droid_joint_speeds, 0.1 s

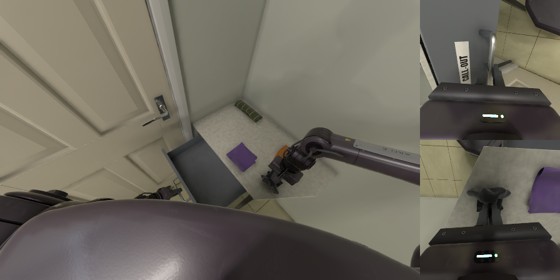R joints 82 61 -111 116 -66 -15 1, 364 -251 861, 0 0 -100, 62 78 0, 9. L joints -8 60 -68 93 16 6 -56, 274 208 682, 52 -52 -68, -48 48 -73, 12. Torso joints 789. Base. Head 9 57. Camera 123 10 1487, 53 8 -84, 15 -99 0

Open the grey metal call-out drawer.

[-0.12, -0.08, -0.03, -0.05, 0.10, -0.09, 0.01, 0.95, 0.00, 0.00, 0.00, 0.00, 0.00, 0.00, 0.00, 1.00, 0.000, 0.000, 0.000, 0.00, 0.00, 0.00]
